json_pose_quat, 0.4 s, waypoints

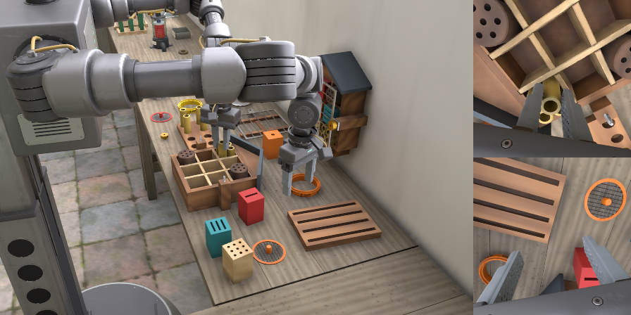R 581 -197 947, 0 0 -100, -87 -49 0, 74. L 444 91 913, 0 0 -100, -78 63 0, 23. Base. Camera 231 -1013 1585, 19 82 -54, 97 -23 0
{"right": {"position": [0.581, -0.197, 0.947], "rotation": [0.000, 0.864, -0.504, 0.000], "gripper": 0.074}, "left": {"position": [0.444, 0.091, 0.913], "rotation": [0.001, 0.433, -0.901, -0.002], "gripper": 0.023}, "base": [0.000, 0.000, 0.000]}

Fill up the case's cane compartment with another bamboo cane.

{"left": {"position": [0.444, 0.091, 0.887], "rotation": [0.000, 0.433, -0.901, -0.001], "gripper": 0.000}}
